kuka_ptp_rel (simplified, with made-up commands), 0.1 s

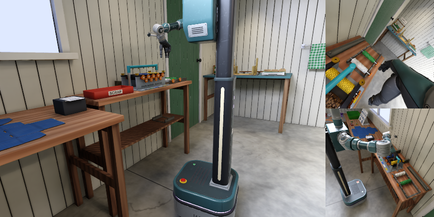R joints 113 59 -118 117 -105 107 -36, 456 -311 1064, 0 0 -100, -1 -100 0, 85, tips 15 -4 124, 23 94 126, 6 98 125, -10 40 66, -22 39 60. Torso joints 763. Base. Camera -283 1073 1015, 47 -84 -25, -88 -48 -4

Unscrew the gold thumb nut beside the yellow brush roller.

PTP_REL {A1 -1.63, A2 -1.05, A3 -0.04, A4 -2.06, A5 0.84, A6 -0.20, A7 2.79}
GRIP(64.7)
SET_thumb({thumb_x 0.0, thumb_y 3.7, thumb_z 0.4})
SET_index({index_x 0.0, index_y -3.9, index_z 0.1})
SET_middle({middle_x 0.0, middle_y -4.6, middle_z 0.0})
